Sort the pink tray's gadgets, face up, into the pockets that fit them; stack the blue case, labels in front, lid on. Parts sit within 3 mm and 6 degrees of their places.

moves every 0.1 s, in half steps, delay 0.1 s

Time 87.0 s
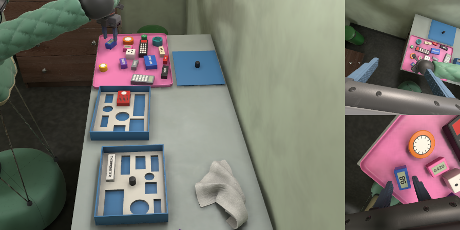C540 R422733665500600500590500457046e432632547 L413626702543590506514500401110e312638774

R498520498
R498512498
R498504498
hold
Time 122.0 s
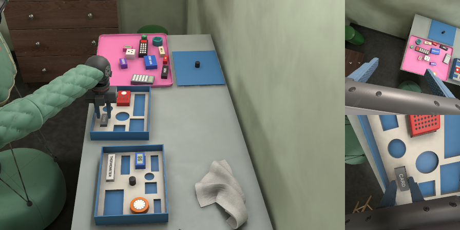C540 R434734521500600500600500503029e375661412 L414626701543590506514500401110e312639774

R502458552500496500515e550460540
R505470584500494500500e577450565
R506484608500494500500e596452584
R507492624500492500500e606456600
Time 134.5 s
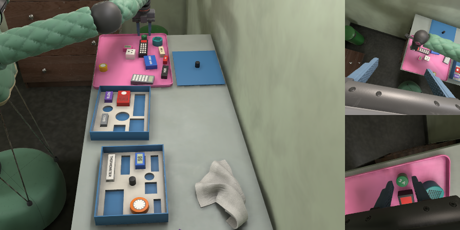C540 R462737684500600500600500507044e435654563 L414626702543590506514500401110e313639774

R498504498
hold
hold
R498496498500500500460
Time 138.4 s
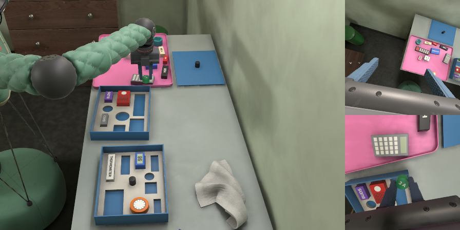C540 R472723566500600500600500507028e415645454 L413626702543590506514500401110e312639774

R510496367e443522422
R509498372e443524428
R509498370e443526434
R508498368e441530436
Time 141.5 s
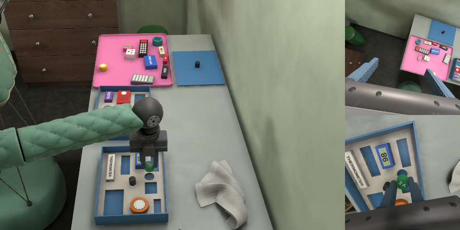C540 R481726452500600500600500507028e363667405 L414626701543590506514500401110e312639774

R498526500
R496524502
R496518502
R498514500
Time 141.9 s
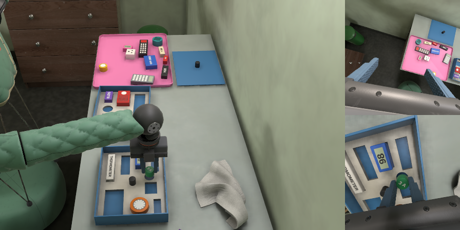C540 R481733452500600500600500507028e364668405 L414626701543590506514500401110e312639774

R498512500
R498510502
R498510502
R498506502
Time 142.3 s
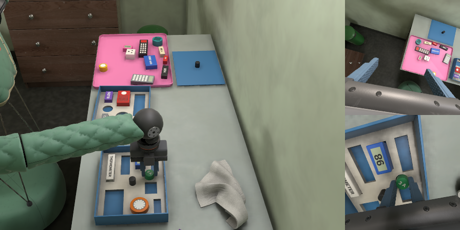C540 R481736452500600500600500507028e364669405 L414626701543590506514500401110e312639774

hold
hold
R496500500500500500510
R496500500500500500507
hold
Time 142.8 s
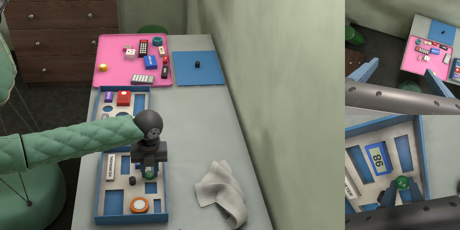C540 R481737452500600500600500507028e364669405 L414626701543590506514500401110e312639774

hold
R498494502
hold
hold
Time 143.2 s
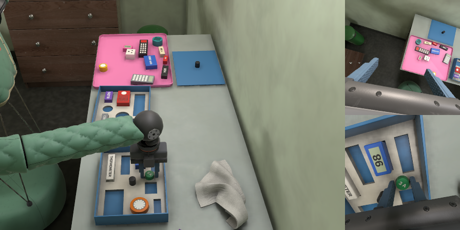C540 R481738452500600500600500507035e364669405 L414626701543590506514500401110e312639774

hold
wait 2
R498484500
R498472502
R498460502
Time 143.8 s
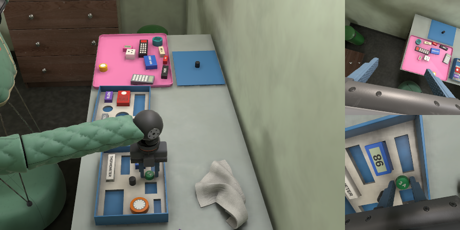C540 R481737452500600500600500507035e364669405 L414626701543590506514500401110e312639774

R498454506
R495458528500502500500
R492466554500502500540
R490476585500502500540e533476519
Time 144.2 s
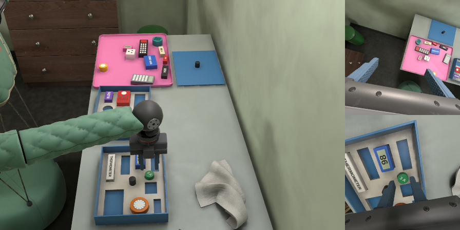C540 R481728455500600500600500507035e364668405 L413626701543590506514500401110e312639774

R486486607500504500540e545472526
R485490621500506500540e553474532
R485496625500506500540e558476536
R485498627500504500535e564476541
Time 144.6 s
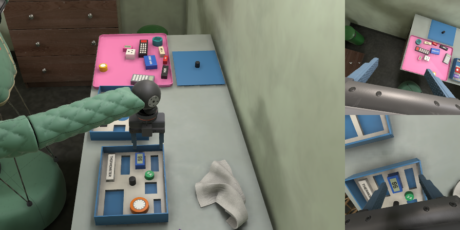C540 R478725476500600500600500503075e371663409 L414626701543590506514500401110e312639774

R485498623500504500500e566476545
R483496627502506500500e568472551
R483494625502506500500e568476553
R485496627502504500500e573476561
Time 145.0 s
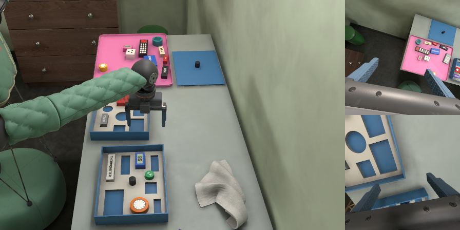C540 R476726504500600500600500499110e383657418 L414626701543590506514500401110e312639774

R485498629500504500500e577476569
R485498623500506500500e573478571
R483496627e575476581
R485496625502504500500e572476583
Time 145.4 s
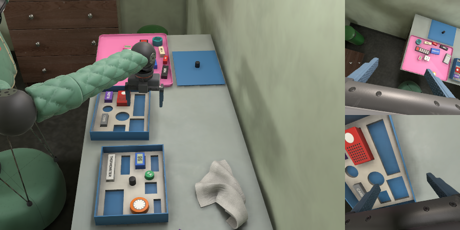C540 R473725532500600499600500496110e398652431 L414626701543590506514500401110e312639774

R485496625502506500500e572480589
R485496625502506500500e570486593
R485498623500504500500e566488595
R487500615500504500500e560490596
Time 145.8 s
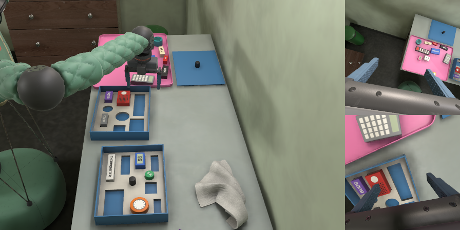C540 R470725560500600500600500492110e413646450 L413626702543590506514500401110e312639774

R486502605502504498500e552494592 L498496496
R488508591502504498500e546502582
R491512568502504500500e537508568
R494516542e526510547
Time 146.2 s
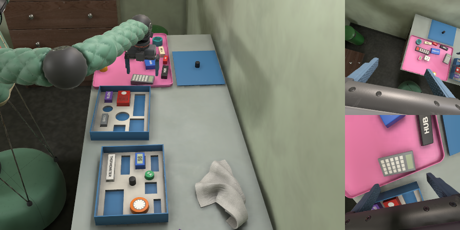C540 R467727584500600499599500488110e423644468 L414627702543590506514500401110e312639774

R495518520
R496510508
R498502500
hold
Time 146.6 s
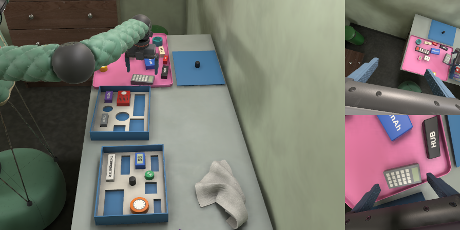C540 R466730591500600500599500488110e426645474 L414626701543590506514500401110e312639774

hold
hold
hold
R500498496
R500498492
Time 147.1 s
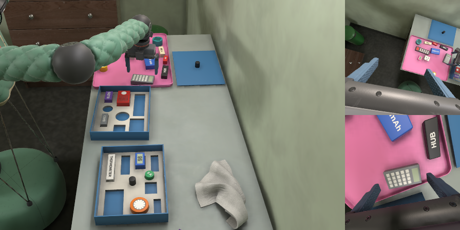C540 R466730591500600500599500488110e427645474 L413626702543590506514500401110e312639774

hold
hold
hold
R498510498
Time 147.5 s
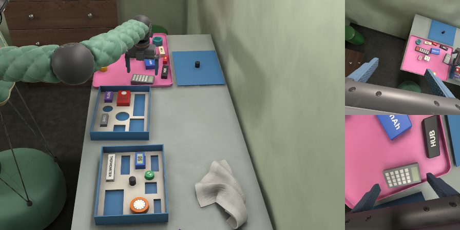C540 R467730590500600500599500488110e426645473 L414626702543590506514500401110e312639774

R498522498
R498528498
R498528498
R498522498
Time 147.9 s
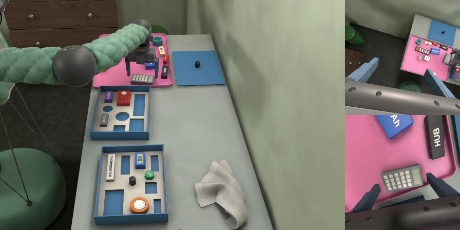C540 R467736590500600500599500488110e427647474 L414626702543590506514500401110e312639774

R498512498
R498504498
hold
hold
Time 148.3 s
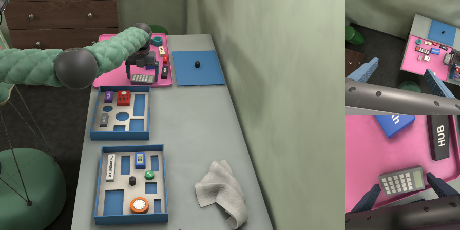C540 R466739590500600500599500488110e428649474 L413626702543590506514500401110e312639774

R498496498500500500460
R500496496500500500460
R500498498500500500460
R498498498500500500460
R498498498500500500490
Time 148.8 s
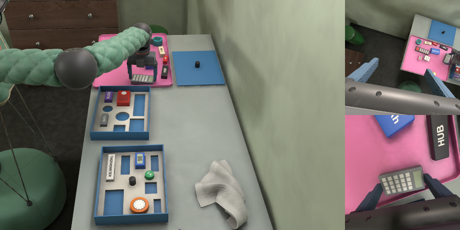C540 R467739590500600500599500488097e428649474 L414626702543590506514500401110e312639774

R498498498500500500490
R498498498500500500490
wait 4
R498484498
R498470498
R498456498e498482508
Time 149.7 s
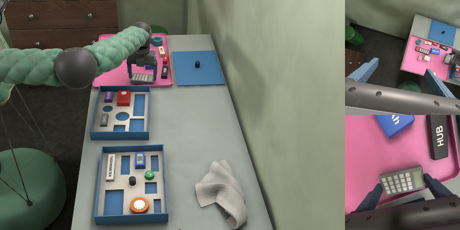C540 R467737590500600500599500488097e428649474 L414626702543590506514500401110e312639774

R498448494500502500500
R497446474500508500500
R494454448500514500500
R492466416500522500500
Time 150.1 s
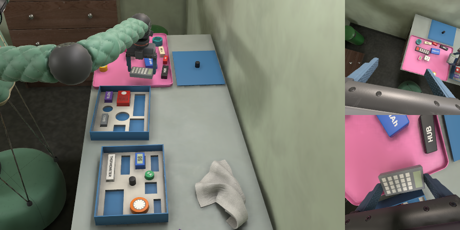C540 R466726586500600500599500483097e425644471 L414627702543590506514500401110e312639774

R491480394500526500500e455500420
R491490380500528500500e446504412
R491494374500528500500e442512412
R489498374498528500500e440522412
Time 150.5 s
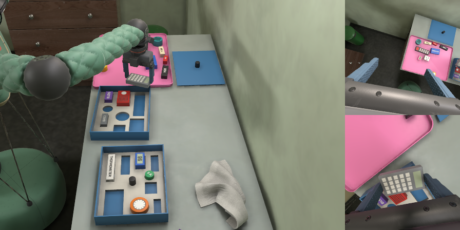C540 R465723563500600500593500465097e414643453 L413626701543590506514500401110e312639774

R489498374498530500500e436526415
R489498372500530500500e431524419
R491498372500530500500e427526421
R491498374500530500500e427532427
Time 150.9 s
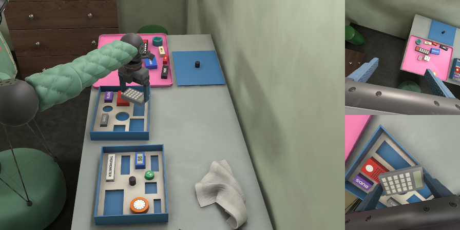C540 R463723536501600500583500445097e398647432 L414626702543590506514500401110e312639774

R489498374498530502500e427532433
R489496374498530502500e427534439
R491496378500528500500e428536445
R491498374500528500500e424538447
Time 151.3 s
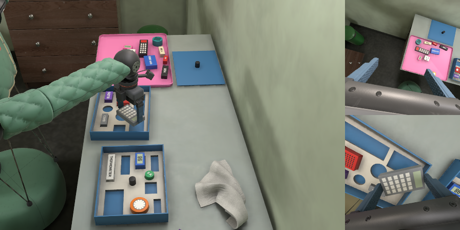C540 R461723508500600500568500427097e379655416 L414626701543590506514500401110e312639774

R489498374498530500500
R491496376498530500500
R491498378498528500500
R489498378498528500500
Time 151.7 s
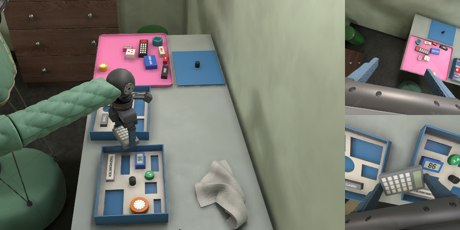C540 R459723481500600501550500414097e361665404 L413626701543590506514500401110e312639774

R489496378498530500500
R491496378500530500500
R491496378500528500500
R489496384498528500500
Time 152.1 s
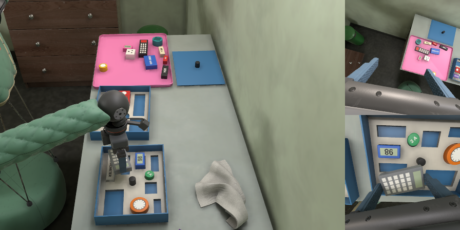C540 R457723453500600501530501405097e345675397 L414626701543590506514500401110e312639774

R490498394498526500500
R494500412498520500500
R495502430498516500500
R496502454498512498500
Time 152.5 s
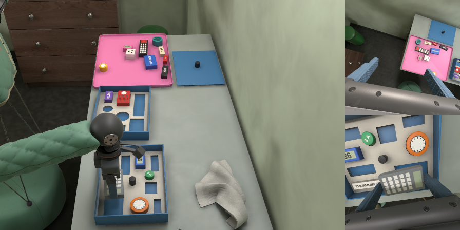C540 R455724431500600501513501401097e335681395 L414626701543590506514500401110e312639774

R495504470498508498500
R497502486500504500500
R498498498500502500500
hold
